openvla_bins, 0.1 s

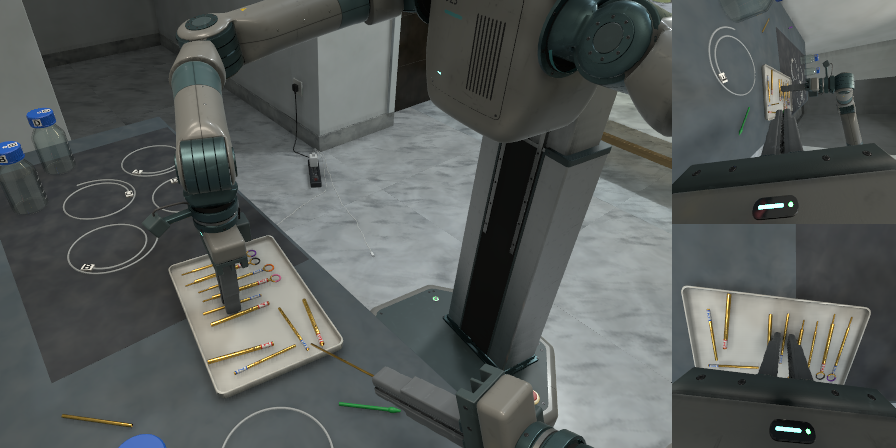R -174 127 839, 0 79 61, -44 -55 71, 14. L 58 177 561, -64 -14 75, -24 -90 -37, 3. Base. Camera 1425, 0 -80 -61

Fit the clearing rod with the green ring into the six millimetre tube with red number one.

129 123 122 128 128 128 28 128 128 128 128 128 128 9 128 128 128
